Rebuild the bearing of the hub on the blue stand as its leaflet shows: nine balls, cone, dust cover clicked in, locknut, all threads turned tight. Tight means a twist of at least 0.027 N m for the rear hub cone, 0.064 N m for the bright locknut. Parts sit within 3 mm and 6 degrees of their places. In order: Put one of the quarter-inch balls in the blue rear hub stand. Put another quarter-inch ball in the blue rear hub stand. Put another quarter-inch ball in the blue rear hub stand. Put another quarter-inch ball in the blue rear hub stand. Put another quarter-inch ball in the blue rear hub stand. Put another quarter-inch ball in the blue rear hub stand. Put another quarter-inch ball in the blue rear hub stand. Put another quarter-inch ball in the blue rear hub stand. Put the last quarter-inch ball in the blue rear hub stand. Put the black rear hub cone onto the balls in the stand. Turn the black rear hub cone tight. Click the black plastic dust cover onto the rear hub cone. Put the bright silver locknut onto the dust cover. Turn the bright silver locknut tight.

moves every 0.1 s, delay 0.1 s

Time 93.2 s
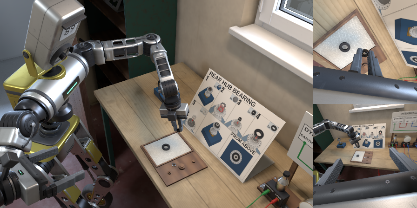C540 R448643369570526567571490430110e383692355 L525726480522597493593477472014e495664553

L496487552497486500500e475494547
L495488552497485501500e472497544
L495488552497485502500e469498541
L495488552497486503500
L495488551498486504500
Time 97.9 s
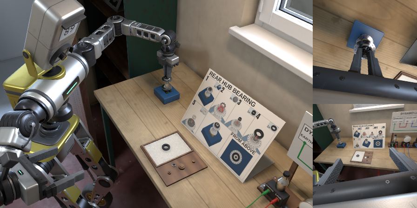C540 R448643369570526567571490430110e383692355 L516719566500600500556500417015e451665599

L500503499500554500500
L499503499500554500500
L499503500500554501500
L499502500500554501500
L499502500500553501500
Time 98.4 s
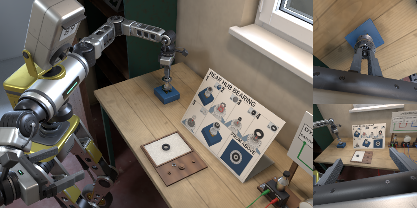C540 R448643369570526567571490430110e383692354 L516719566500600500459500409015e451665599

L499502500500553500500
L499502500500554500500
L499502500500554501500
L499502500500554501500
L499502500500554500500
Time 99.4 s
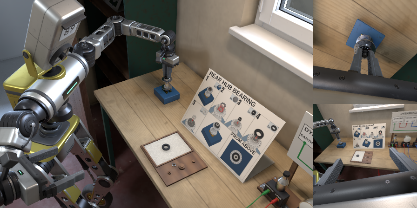C540 R448643369570526567571490430110e383692354 L515719566500600500435500576015e451665599

L500502501501553500500
L500502501501554500500
L500502501500550500500
L500502500500531500500
L500502500500511500500
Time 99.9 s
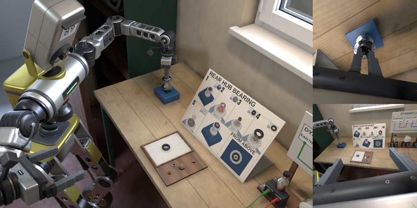C540 R448643369570526567571490430110e383692354 L515719566500600500523500597015e451665599

hold
hold
L500502500500500501510
hold
hold
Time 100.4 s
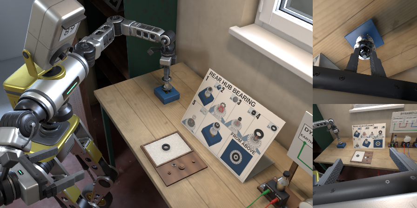C540 R448643369570526567571490430110e383692354 L515720566500600500527500596025e451665599

hold
L500500500500497500500
L500500500500478500500
L500500500500458500500
L500500500500449500500
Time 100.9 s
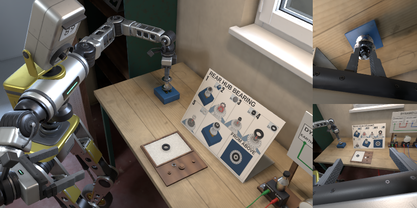C540 R448643369570526567571490430110e383692354 L515720566500600500504500600025e451665599

L500500500500447500500
L500499500500447500500
L500499500500447500500
L500500500500447500500
L500500500500447500500
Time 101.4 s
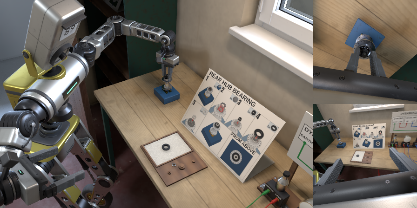C540 R448643369570526567571490430110e383692354 L515720566500600500418500557025e451665599

L500500500500447500500
L500500500500448500500
L500500500500448500500
L501500500500447500500
L500500500500447500500
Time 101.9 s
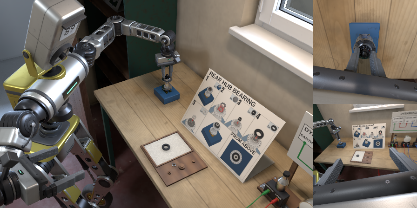C540 R448643369570526567571490430110e383692354 L515720566500600500408500462025e451665599

L500500500500447500500
L500500500500447500500
L500500500500447500500
L500500500500447500500
L500500500500447500500
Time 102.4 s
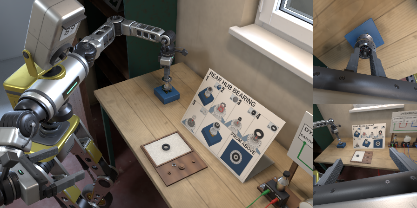C540 R448643369570526567571490430110e383692354 L515720566500600500483500401025e451665599

L500500500500448500500
L500499500500448500500
L500499500500447500500
L500500500500447500500
L500500500500447500500
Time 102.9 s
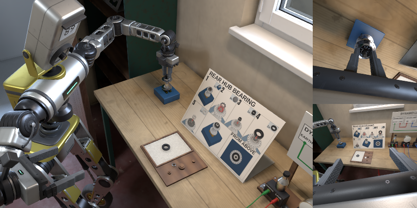C540 R448643369570526567571490430110e383692354 L515719566500600500574500433025e451665599

L500500500500447500500
L500500500500447500500
L501500500500451500500
L500500500500470501500
L500500500500490500500
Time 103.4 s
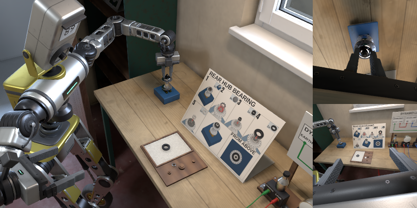C540 R448643369570526567571490430110e383692354 L515719566500600500598500520025e451665599

L500500500500498500500
L500500500
hold
L500500500500501500487
L500500500
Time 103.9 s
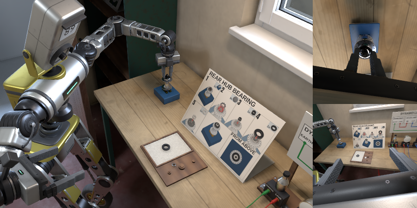C540 R448643369570526567571490430110e383692354 L515720566500600500597500524025e451665599

hold
hold
L500500500500503500500
L500500500500522500500
L500500500500542500500
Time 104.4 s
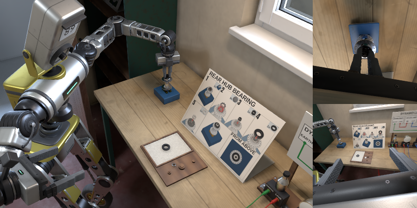C540 R448643369570526567571490430110e383692354 L515720566500600500598500518015e451665599

L500500500500551500500
L500500500500553500500
L500500500500553500500
L500500500500553500500
L500500500500553500500
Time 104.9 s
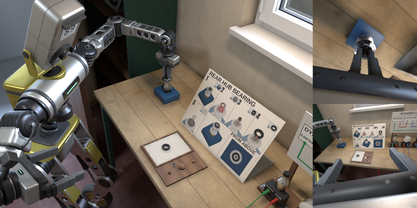C540 R448643369570526567571490430110e383692354 L515720566500600500570500429015e451665599

L500500500500553500500
L500500500500553500500
L500500500500552500500
L500500500500552500500
L500500500500553500500
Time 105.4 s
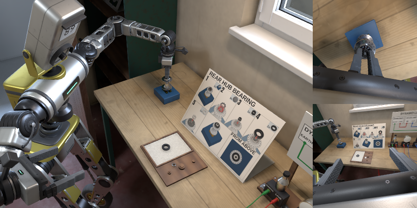C540 R448643369570526567571490430110e383692354 L515720566500600500478500403015e451665599

L500500500500553500500
L500500500500553500500
L500500500500553500500
L500500500500553500500
L500500500500553500500
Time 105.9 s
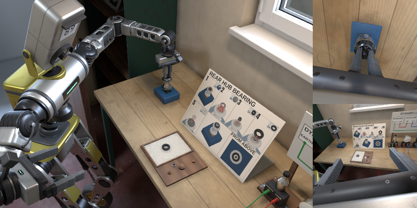C540 R448643369570526567571490430110e383692354 L515720566500600500406500467015e451665599

L500500500500553500500
L500500500500552500500
L500500500500552500500
L500500500500553500500
L500500500500553500500
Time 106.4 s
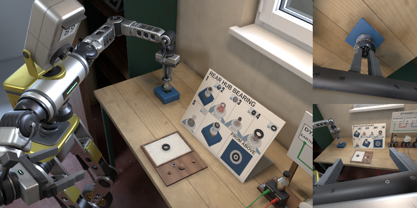C540 R448643369570526567571490430110e383692354 L515720566500600500422500562015e451665599

L500500500500553500500
L500500500500553500500
L500500500500553500500
L500500500500549500500
L500500500500530500500
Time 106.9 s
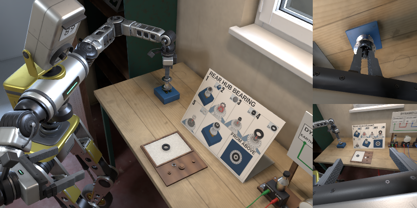C540 R448643369570526567571490430110e383692354 L515720566500600500510500599015e451665599

L500500500500511500500
hold
hold
L500500500500499500510
hold
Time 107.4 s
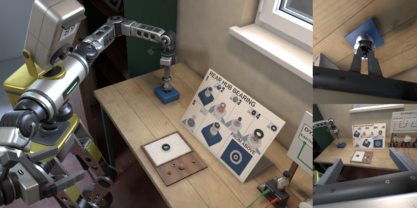C540 R448643369570526567571490430110e383692354 L515720566500600500528500596015e451665599

hold
hold
L500500500500497500500
L500500500500478500500
L500500500500458500500
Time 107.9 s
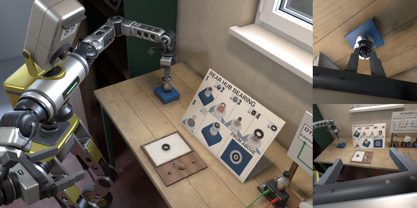C540 R448643369570526567571490430110e383692354 L515720566500600500521500598025e451665599

L500500500500449500500
L500500500500447500500
L500500500500447500500
L500500500500447500500
L500500500500447500500
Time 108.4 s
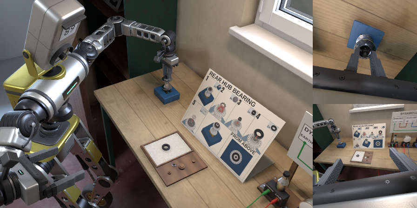C540 R448643369570526567571490430110e383692354 L515720566500600500431500573025e451665599

L500500500500447500500
L500500500500447500500
L500500500500447500500
L500500500500448500500
L500500500500448500500
